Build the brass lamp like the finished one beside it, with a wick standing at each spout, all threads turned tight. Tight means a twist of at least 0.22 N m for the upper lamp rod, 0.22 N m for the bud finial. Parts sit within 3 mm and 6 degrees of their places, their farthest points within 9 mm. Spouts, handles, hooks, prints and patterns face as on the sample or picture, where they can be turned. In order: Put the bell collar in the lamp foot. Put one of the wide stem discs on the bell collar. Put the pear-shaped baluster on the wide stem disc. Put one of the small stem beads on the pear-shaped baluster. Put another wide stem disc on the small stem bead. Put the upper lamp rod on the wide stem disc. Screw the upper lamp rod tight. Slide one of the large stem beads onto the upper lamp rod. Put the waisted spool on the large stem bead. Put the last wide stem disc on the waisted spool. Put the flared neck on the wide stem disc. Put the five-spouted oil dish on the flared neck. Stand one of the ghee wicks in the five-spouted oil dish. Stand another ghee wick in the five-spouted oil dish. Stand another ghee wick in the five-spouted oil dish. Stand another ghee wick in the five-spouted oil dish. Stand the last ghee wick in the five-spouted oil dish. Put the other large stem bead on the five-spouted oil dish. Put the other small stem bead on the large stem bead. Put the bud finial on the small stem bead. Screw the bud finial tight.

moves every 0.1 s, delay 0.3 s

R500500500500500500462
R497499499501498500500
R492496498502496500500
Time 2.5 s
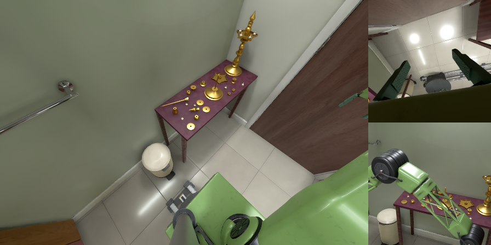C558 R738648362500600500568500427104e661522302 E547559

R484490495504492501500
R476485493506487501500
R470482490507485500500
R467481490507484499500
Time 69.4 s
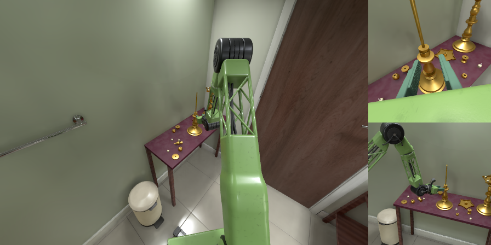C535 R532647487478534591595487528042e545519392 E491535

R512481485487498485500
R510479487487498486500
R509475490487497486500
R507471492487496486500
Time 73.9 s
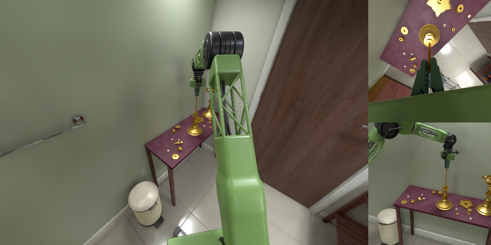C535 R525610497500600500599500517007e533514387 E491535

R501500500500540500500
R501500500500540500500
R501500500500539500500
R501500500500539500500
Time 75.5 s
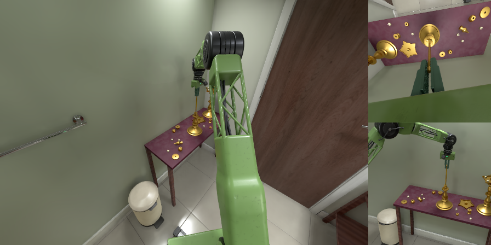C535 R525611497500600500437500423007e533514387 E491535

R500500499500517500500
R500500499500505500500
hold
hold
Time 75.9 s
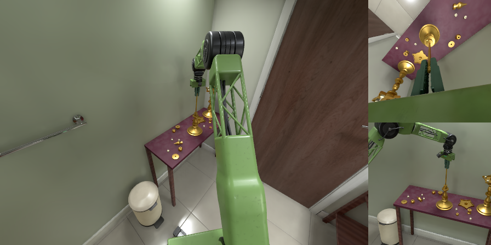C535 R525611497500600500405500469007e533514387 E491535

R500500500500499500510
R500500500500495500500
R500500500500482500500
R500500500500468500500
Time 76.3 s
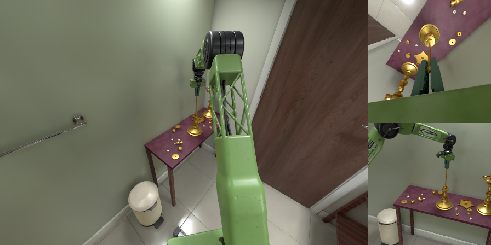C535 R525611497500600500403500474007e533513387 E491535

R500500500500461500500
R500500500500459500500
R500500500500459500500
R500500500500460500500
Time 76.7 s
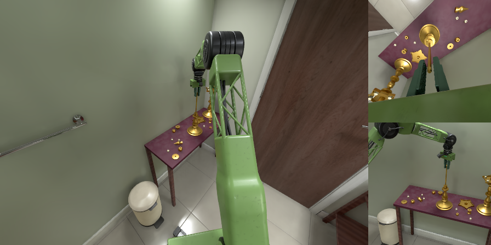C535 R525611497500600500414500449017e533514387 E491535

R500500500500460500500
R500500500500459500500
R500500500500459500500
R500500500500459500500
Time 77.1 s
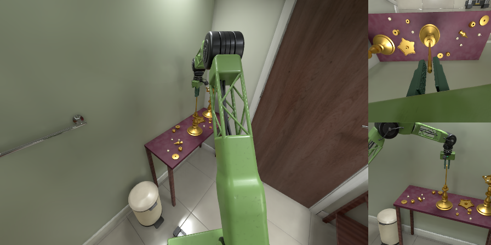C535 R525611497500600500459500409017e533514387 E491535

R500500500500459500500
R500500500500460500500
R500500500500460500500
R500500500500459500500
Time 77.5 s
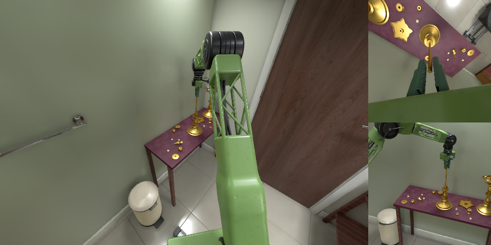C535 R525611497500600500521500402017e533514387 E491535

R500500500500459500500
R500500500500459500500
R500500500500459500500
R500500500500459500500
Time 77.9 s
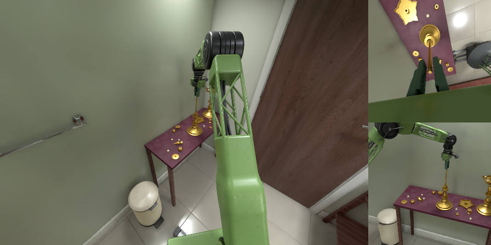C535 R525611497500600500574500433017e533514387 E491535

R500500500500460500500
R500500500500460500500
R500500500500459500500
R500500500500459500500
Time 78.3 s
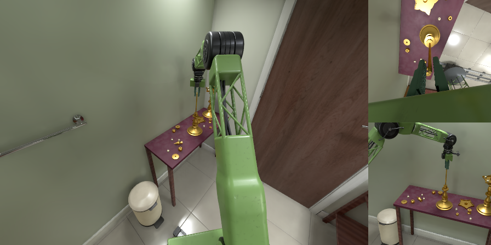C535 R525611497500600500599500489017e533514387 E491535

R500500500500459500500
R500500500500459500500
R500500500500460500500
R500500500500460500500
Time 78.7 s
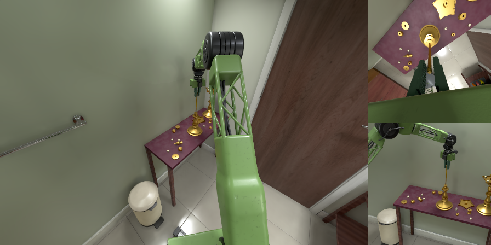C535 R525611497500600500587500549017e533514387 E491535

R500500500500459500500
R500500500500459500500
R500500500501459500500
R500500500501459500500
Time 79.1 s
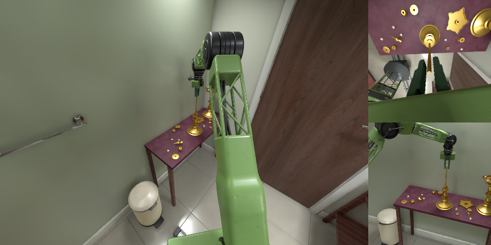C535 R525611497500600500543500590017e533514387 E491535

R500500500500460500500
R500501500500460500500
R500500500500459500500
R500499500500459500500
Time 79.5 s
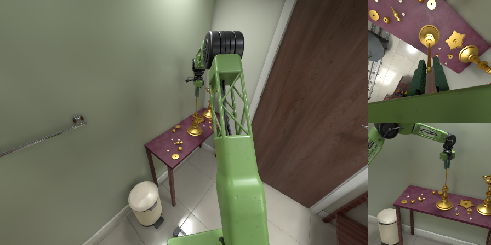C535 R525610497500600501481499598017e533513387 E491535

R500501500500459500500
R500501500500459500500
R500499500500459500500
R500500500500465500500
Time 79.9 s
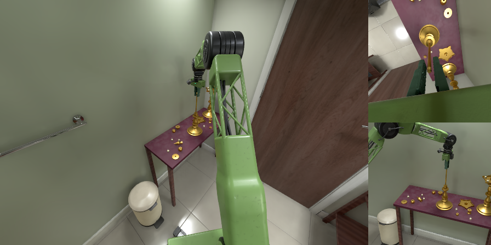C535 R525610497500600500427500569017e533514387 E491535

R500500500500480500500
hold
hold
hold
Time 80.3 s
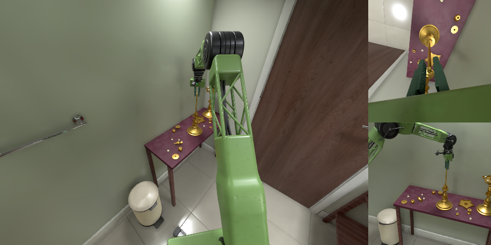C535 R525611497500600500401500517017e533514387 E491535

R500500500500500500483
hold
hold
hold
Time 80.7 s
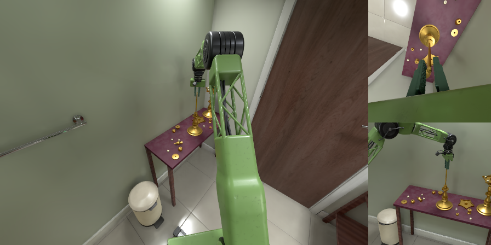C535 R525611497500600500401500511017e533514387 E491535

hold
hold
R500500500500506500500
R500500500500521500500
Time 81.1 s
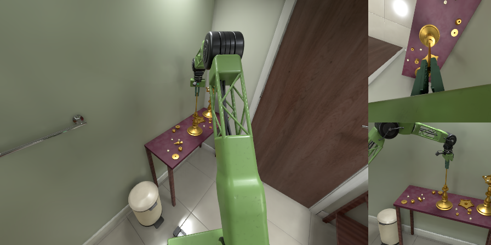C535 R525611497500600500401500511007e533514387 E491535

R500500500500535500500
R500500500500540500500
R500500500500540500500
R500500500500541500500
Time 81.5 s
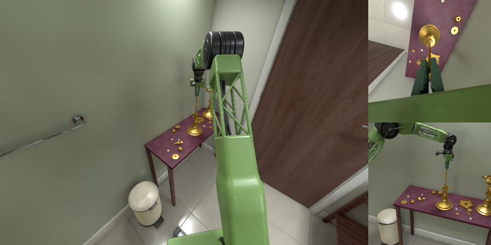C535 R525611497500600500403500525007e533514387 E491535

R499500500500541500500
R499500500500541500500
R499500500500541500500
R500500500500541500500
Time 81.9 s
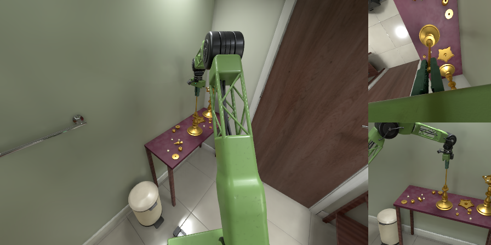C535 R525611497500600500436500577007e533514387 E491535

R500500500500540500500
R499500500500540500500
R499500500500541500500
R499500500500541500500
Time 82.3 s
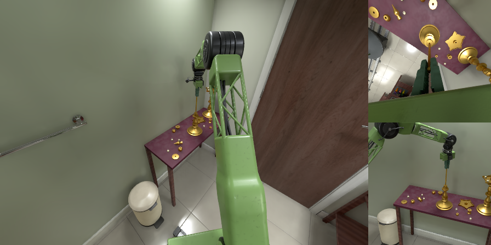C535 R525611497500600500493500600007e533514387 E491535

R499500501500541500500
R499500501500541500500
R499500501500541500500
R500500500500541500500
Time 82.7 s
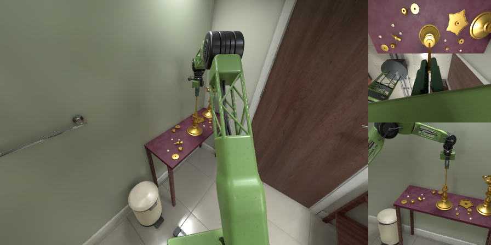C535 R525611497500600500552500585007e533513387 E491535

R500500500500541500500
R500500500500541500500
R500500501500540500500
R500500501500540500500
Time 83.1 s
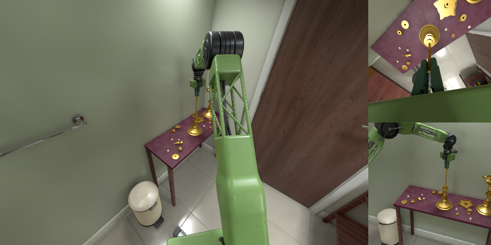C535 R525611497500600500592500538007e533514387 E491535

R500500501500541500500
R500500500500541500500
R500500500500541500500
R500500500500541500500
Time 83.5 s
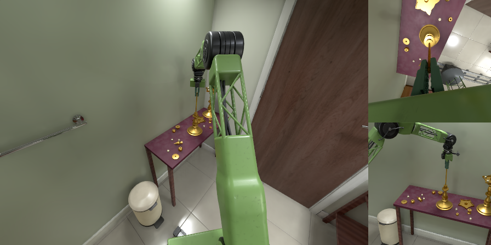C535 R525611497500600500597500477007e533514387 E491535

R500500500500541500500
R500500500500541500500
R501500500500541500500
R501500500500540500500
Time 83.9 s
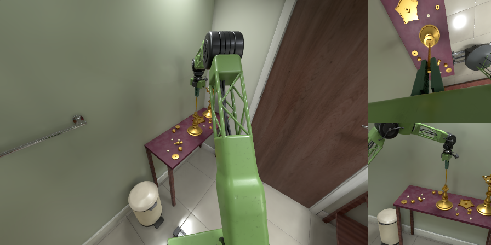C535 R525611497500600500565500424007e533514387 E491535

R501500500500540500500
R500500500500541500500
R501500500500541500500
R501500500500541500500
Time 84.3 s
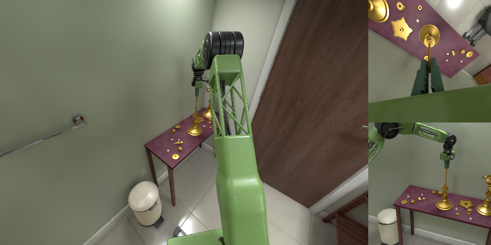C535 R525611497500600500509500400007e533514387 E491535

R501500500500541500500
R501500499500541500500
R501500499500541500500
R500500499500541500500
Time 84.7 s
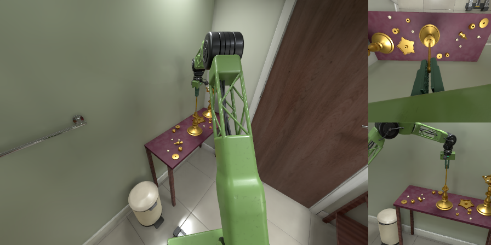C535 R525611497500600500449500414007e533514387 E491535

R500500500500533500500
R500500500500516500500
R500500500500504500500
hold
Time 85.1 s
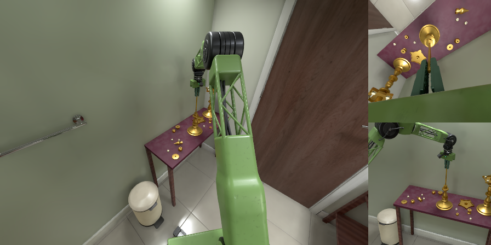C535 R525611497500600500408500460007e533514387 E491535

hold
R500500500500499500510
R500500500500496500500
R500500500500482500500
